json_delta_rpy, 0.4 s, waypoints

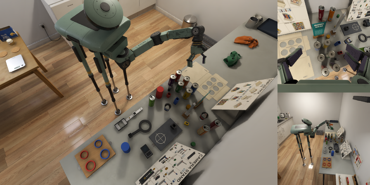R 794 207 331, 42 -44 -80, -59 -80 12, 120. Base. Camera 804 -640 1167, -27 42 -87, 85 53 -1

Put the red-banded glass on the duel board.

{"arm": {"position": {"x": 17.4, "y": -6.8, "z": -27.9}, "rotation": {"roll": 8.2, "pitch": -1.0, "yaw": -3.5}}}
